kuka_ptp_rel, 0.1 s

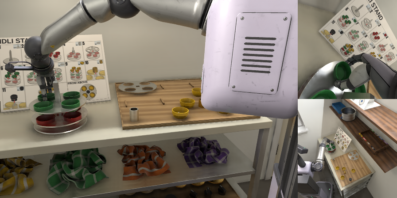R joints 106 0 10 48 124 52 -86, 670 -192 94, -1 0 -100, 53 -85 0, 55, tips 13 5 104, 20 73 105, 5 73 106, -8 35 48. Torso joints 797. Base. Camera 91 471 384, 28 -89 -35, -95 -30 0

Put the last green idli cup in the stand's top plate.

PTP_REL {A1 0.82, A2 0.06, A3 -0.01, A4 0.57, A5 0.22, A6 0.18, A7 -0.23}
GRIP(61.4)
SET_thumb({thumb_x 0.0, thumb_y -1.9, thumb_z 0.0})
SET_index({index_x 0.0, index_y 1.6, index_z 0.0})
SET_middle({middle_x 0.0, middle_y 1.7, middle_z 0.0})
